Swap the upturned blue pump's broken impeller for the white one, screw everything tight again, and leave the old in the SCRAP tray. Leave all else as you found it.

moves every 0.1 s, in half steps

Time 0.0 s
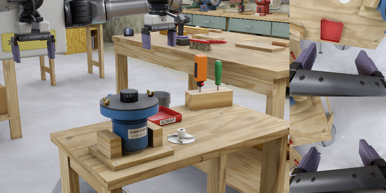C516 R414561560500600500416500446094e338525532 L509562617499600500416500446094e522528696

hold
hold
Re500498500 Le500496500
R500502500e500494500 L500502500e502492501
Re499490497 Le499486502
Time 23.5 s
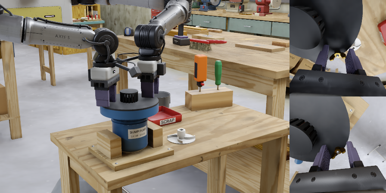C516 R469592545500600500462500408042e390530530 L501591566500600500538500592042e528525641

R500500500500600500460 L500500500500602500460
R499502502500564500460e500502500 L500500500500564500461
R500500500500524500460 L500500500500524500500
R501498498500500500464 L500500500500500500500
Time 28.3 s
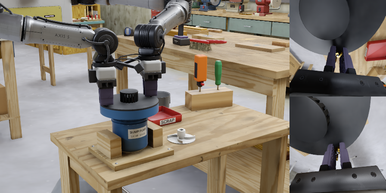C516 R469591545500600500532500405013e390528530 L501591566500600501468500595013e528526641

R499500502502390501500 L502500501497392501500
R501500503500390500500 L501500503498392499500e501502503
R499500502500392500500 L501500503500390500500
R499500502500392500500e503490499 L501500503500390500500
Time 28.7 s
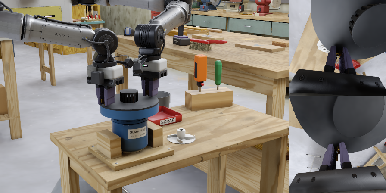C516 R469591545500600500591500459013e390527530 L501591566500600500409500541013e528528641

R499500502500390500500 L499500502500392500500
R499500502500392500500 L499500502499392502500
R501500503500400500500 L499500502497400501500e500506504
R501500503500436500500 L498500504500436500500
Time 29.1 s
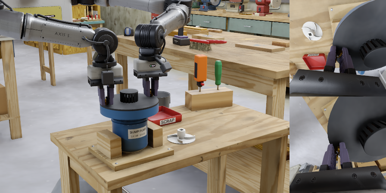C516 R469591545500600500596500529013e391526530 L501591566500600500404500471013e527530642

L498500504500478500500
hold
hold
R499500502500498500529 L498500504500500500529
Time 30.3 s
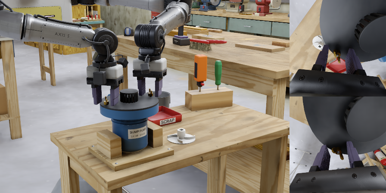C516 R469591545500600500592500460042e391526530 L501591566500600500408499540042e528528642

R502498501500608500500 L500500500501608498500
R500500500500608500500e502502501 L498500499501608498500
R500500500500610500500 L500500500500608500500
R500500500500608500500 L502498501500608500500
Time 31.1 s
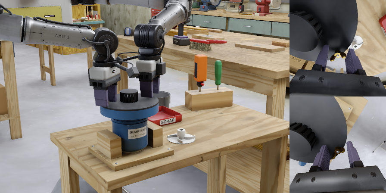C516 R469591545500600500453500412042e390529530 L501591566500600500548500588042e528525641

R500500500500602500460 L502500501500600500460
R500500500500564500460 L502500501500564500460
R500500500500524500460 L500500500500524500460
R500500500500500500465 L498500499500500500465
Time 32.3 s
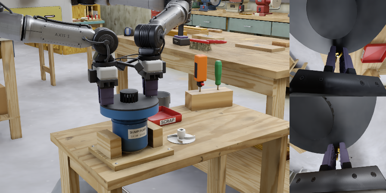C516 R469591545500600500542500409013e390528530 L501591566500600501459500591013e528526641

R501500503500392500500 L502500501498392499500e501502503
R501500503502392501500 L501500503497390501500
R501500503502390501500e500492500 L501500503497390501500
R501500503500392500500 L499500502499392502500
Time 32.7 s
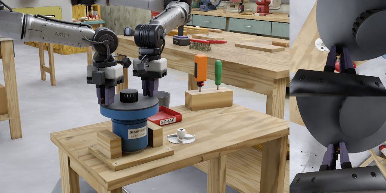C516 R469591545500600500595500469013e391527530 L501591566500600500405500531013e528528642

R501500503500392500500 L499500502500392500500
R501500503500392500500e500494500 L499500502500392500500e499508502
R501500503500398500529 L499500502499398502529
R501500503500434500500 L499500502499434502500
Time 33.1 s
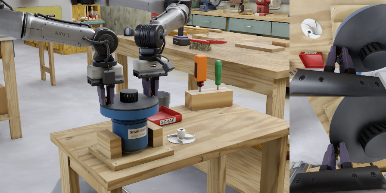C516 R469591545500600500590500544013e391526530 L501591566500600500410500457014e527530642

R501500503500476500500 L499500502500476500500
R501500503500500500500 L499500502500502500500
R501500503500518500500 L499500502500518500500
R498500499500556500500e498500499 L500500500500554500500
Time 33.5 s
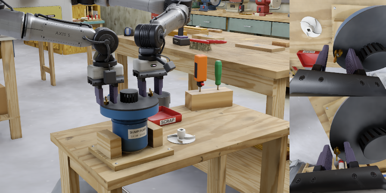C516 R469591545500600500590500543031e391526530 L501591567500600500409500458042e527530642

R499500497500590500500 L500500500500590500500
R499500497500606500500e500502500 L500500500500606500500e502486496
R500500500500608500500 L500500500500608500500
R500500500500608500500 L500498500500608500500
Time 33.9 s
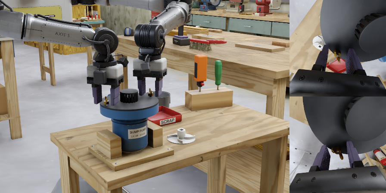C516 R469591545500600500592500460042e391526530 L501591566500600500408500540042e528528642

R500500500500608500500e502504501 L500500500501608498500
R500500500500608500500 L500500500501608498500
R500500500500610500500 L500500500500608500500e500488496
R500500500500610500500 L500500500500610500500
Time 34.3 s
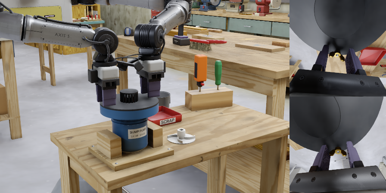C516 R469591545500600500532500405042e390528530 L501591566500600500467500594042e528526641

R500500500500608500500e500504500 L500500500501610498500
R500502500500608500500 L500500500501608498500
R500500500500608500493 L500498500500608500493
R500500500500608500500e497504501 L500498500500608500500e501488498
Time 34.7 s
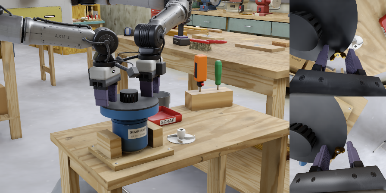C516 R469591545500600500462500408042e390530530 L501591566500600500539500592042e528525641

R500500500500600500460 L500500500500600500460
R500500500500564500460 L501500498500564500460
R500500500500524500467 L500502500500524500467
R500500500500500500500 L500500500500500500500
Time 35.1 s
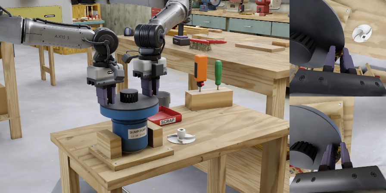C516 R469591545500600500422500437014e390530530 L501591566500600500578500563014e528524641

R501500503500482500500 L500500500500482500500
R501500503500446500500 L500498500500446500500
R501500503500410500500e501490498 L500498500500410500500e498504499
R499500502500394500500 L500498500500396500500
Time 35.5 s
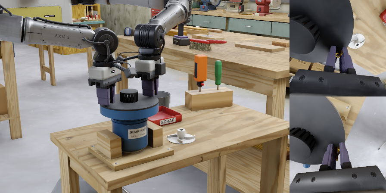C516 R469591545500600500461500408013e390529530 L501591566500600500539500592013e528524641

R499498502500392500500 L500498500500392500500e500502500
R499498502500392500500 L500498500499390502500
R499498502500390500500e503488499 L500498500499392502500
R499498502500390500500 L500498500498392499500
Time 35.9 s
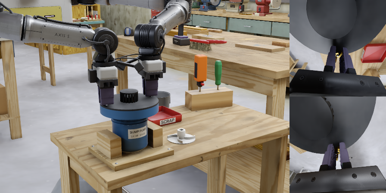C516 R469591545500600500532500405013e390528530 L501591566500600501468500595013e528526641

R499498502500392500500 L500498500498392499500
R499498502500392500500 L499498502497392501500e501502503
R499498502500392500500 L499498502497392501500
R499498502500392500500e503490499 L499498502499392502500
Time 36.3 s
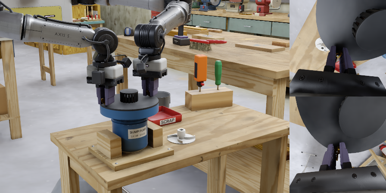C516 R469591545500600500595500468013e390527530 L501591566500600500405500532013e528527641

R499498502500390500500 L499498502499392502500
R499498502500390500500 L499498502499392502500
R499498502500392500500e504494500 L499498502499392502500
R499498502500392500500 L499498502500392500500
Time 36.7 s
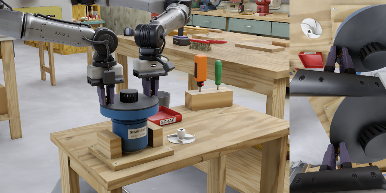C516 R469591545500600500588500548013e391526530 L501591566500600500412500452013e527530642

R501498503500392500500 L499498502500392500500e501502503
R501498503500392500500 L499498502499392502500
R501496503500398500500e506490501 L497496501499398502500
R500496500500436500500 L499496502500436500500
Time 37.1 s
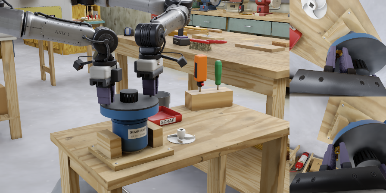C516 R469591545500600500530500595013e391524530 L501590566500600500470500405013e527531643

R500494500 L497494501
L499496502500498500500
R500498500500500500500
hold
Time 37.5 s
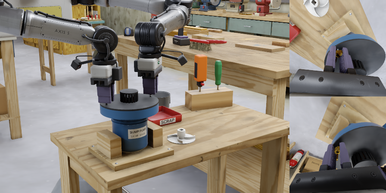C516 R469590545500600500526500596013e391524530 L501590566500600500473500404013e527531643

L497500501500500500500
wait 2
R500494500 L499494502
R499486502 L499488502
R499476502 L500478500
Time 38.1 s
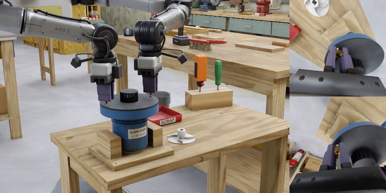C516 R469588545500600500526500596013e391523530 L501588566500600500473500404013e528531643

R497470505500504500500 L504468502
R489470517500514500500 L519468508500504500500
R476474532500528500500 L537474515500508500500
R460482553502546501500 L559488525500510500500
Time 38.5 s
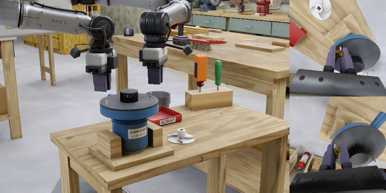C516 R466582549501600500537500593014e389519528 L505582568500600500470500404014e529528646

R449494570502560501500e483486489 L574506531500514500500
R445510577499568502500e486498492 L580530534500516500500e510498544
R446524575499574502500e488518496 L578548533501518498500
R452546567502574501500e496536503 L571564529501518498500
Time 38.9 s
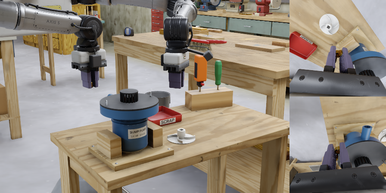C516 R453585566500600499582500558013e385520526 L524589576500600500458500409013e531527655

R460570558502574501500e499552506 L565578526500518500500
R465584549500576500500e501560510 L564580528500518500500
R469590545500576500500e498568512 L564580528501518498500
R470592543500574500500 L564580528499518497500
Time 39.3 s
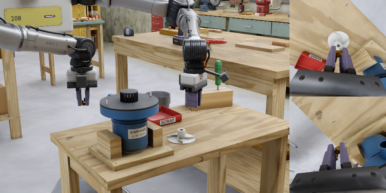C516 R446604577500600500600500505013e385533528 L539607582500600501446500416013e531534658

R468592542500574500500 L564580525498518499500
R467592544500574500500 L563580527500518500500
R471590541500570500500 L557576524500516500500
R478580533500556500500 L547568518500514500500
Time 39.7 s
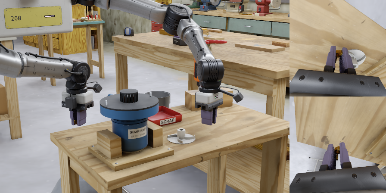C516 R439624586499600500588501453013e382551533 L552625587499600500435500424013e528541657

R483568523500542500500 L535560515501510498500
R489552512500526500500 L521546507
R495536504 L509534500498502499500
R500522500498502499500 L501522498
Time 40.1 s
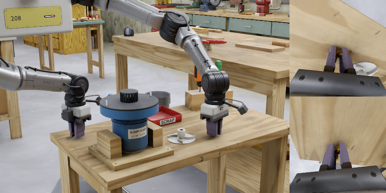C516 R437634589499600500580500440013e379561538 L556634589500600500432500426013e525547653

R500512500499502497529 L500512500500500500529
hold
hold
hold
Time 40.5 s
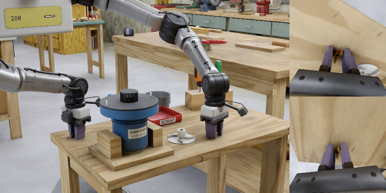C516 R437635589501600500579499439022e379562538 L556635589500600500433500426029e525548653

hold
hold
hold
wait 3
R500494500 L500494500
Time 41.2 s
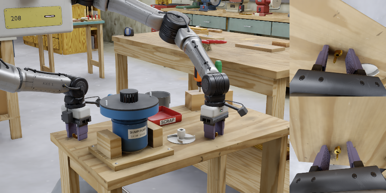C516 R437635589500600500579499439042e379562538 L556635589500600500433500426042e525548653

R501484498 L500484500
R503466499500502500500 L501468503e512476511
R506452497500506500533 L501454507500502500522
R514438491499518502500 L501444519500504500500
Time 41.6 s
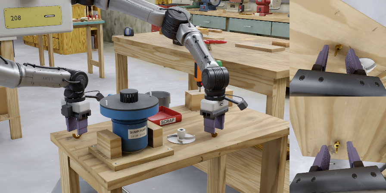C516 R437630589501600500578499438042e379559537 L556630589500600500432500426042e527544656

R521426486502532501500 L499438536500506500500
R532418479500548500500e510468485 L500432555500510500500
R539414473500558500500e516466488 L498432567500512500500
R542410473500562500500 L497430573500512500500
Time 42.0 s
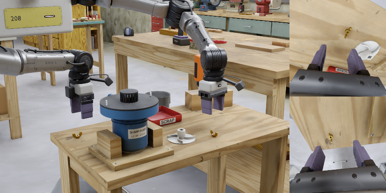C516 R444611584500600500552500415073e381552533 L555614600501600500427500431057e531535671

R543410471500564500500 L498430576501514503500
R543410471500566500500 L498432576501514503500
R543410471500566500500 L499432574502514501500
R544414469500564500500 L499430574502514501500
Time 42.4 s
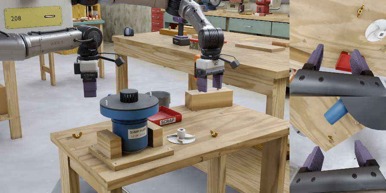C516 R454590578500600500505500400075e385545533 L555599617500600500420500439064e531525691

R548420467500564500500 L497430573500514500500
R554434463500566500500 L497430573500512500500
R562452456500566500500e536468513 L498430576502512501500
R573474449500564500500 L498432576502514501500
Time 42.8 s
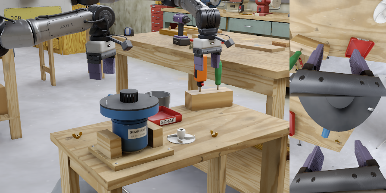C516 R466576569500600500456500410075e392538534 L554583634500600500415500448064e527517708

R580490445500562500500 L498434576499514502500
R575504449498558499500 L498444579499512502500
R564512457498548499500 L497458585502512501500
R544518469498532499500 L496476591502514501500e456486569
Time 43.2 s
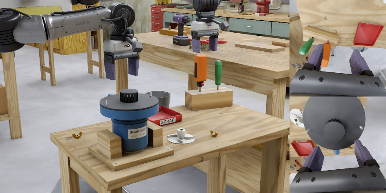C516 R482575558500600501422500437075e402536541 L554570651500600500410500457064e518510724

R524522481498518499500 L496488596500514500500e448486567
R511522492498508499500 L496500588500512500500
R503516499 L496510575502510501500
R500506500500500500500 L499516549500506500500
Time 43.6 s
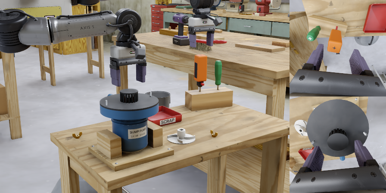C516 R485579556500600500417500445075e404537544 L553570670500600500406500466064e508507736

L499520527500504500500
L501518512
L501514503
hold
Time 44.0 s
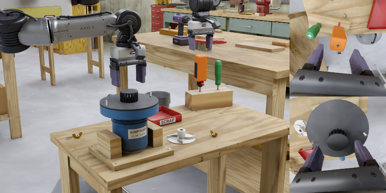C516 R485579556500600500417500445075e404537544 L553574674500600500406500467064e506506738

hold
L500500500
hold
R500502500
R501506498 L500506500
R501514498 L501514498500498500500
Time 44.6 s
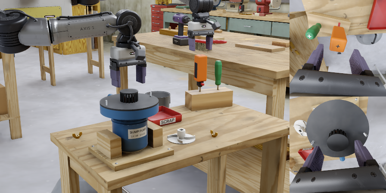C516 R485580556500600500417500445075e404537544 L553574674500600500406500467064e506506738

R500524500 L502526496
R500534500 L502538496
R501538498 L499546497
R500538500 L498550499
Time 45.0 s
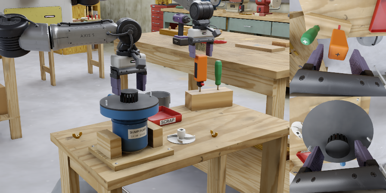C516 R485587555500600500417500445075e404541545 L553582673500600500406500466064e509507736

R500528500 L500548500
R500516500 L500542500
R500506500 L500530500
R500502500 L500518500
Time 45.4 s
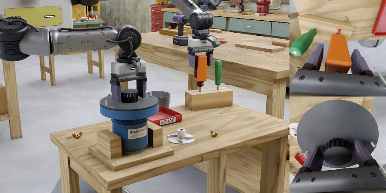C516 R485591555500600500417500444075e404543546 L553591673500600500406500466064e511508733

hold
R500500500500502500500 L500502500
R500500500500502500460 L500500500500500500460
R500500500500500500460 L500500500500500500460
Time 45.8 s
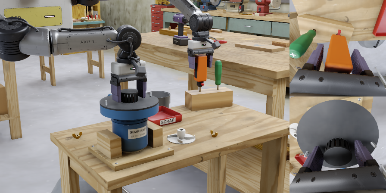C516 R485591555500600500416500445075e404543546 L553592673500600500406500466064e511508733

R500500500500500500460 L500500500500500500460
Re501492498
R500500500500500500460 L500500500500500500460e498506504
R500500500500500500460 L500500500500500500460
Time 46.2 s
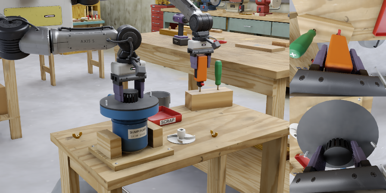C516 R485591555500600500416500445059e404542546 L553592674500600500406500466048e511509733

R500500500500500500460 L500500500500500500460
R500500500500500500490 L500500500500500500490
R500500500500500500490 L500500500500500500490
R500500500500500500490 L500500500500500500490
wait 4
R500494500 L500492500
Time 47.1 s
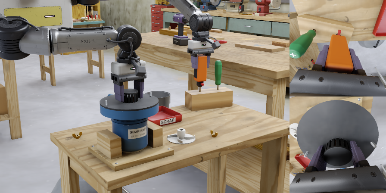C516 R485591555500600500416500445056e404542546 L553592673500600500406500466042e511509733

R500488500 L500484500
R502476501 L500472500
R502466501 L500460500
R499460502 L503450499
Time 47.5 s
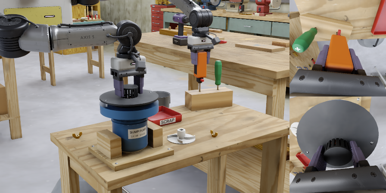C516 R485587555500600500416500445056e404540545 L553588674500600500406500466042e509508735

R496458507 L503446499
R490466527 L500448500
R483476548 L500450500
R473488572e491506495 L500452500
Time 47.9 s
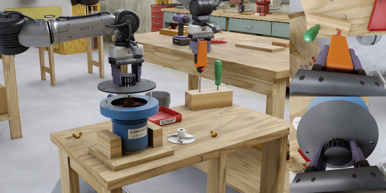C516 R483579561500600500416500445056e403539543 L553576673500600500406500466042e507506737

R467496587 L502456501
R462498595 L502468501
R462498600 L500480500
R462500600e508516515 Le499508502
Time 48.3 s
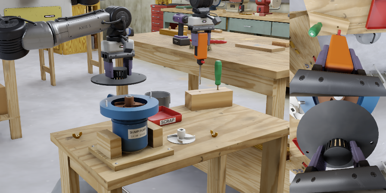C516 R475578582500600500416500445056e403543544 L553569674500600500406500466042e506506738

R462500600e514494512
R464502596e519492515
R467510591e519510524
R474530574e513526527
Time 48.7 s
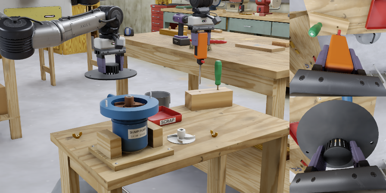C516 R466579602500600500416500445056e406543548 L553569673500600500406500466042e506507739

R480550553e503536524
R489574528500502500500e493540517
R497594510e486544513
R500602500e481552515
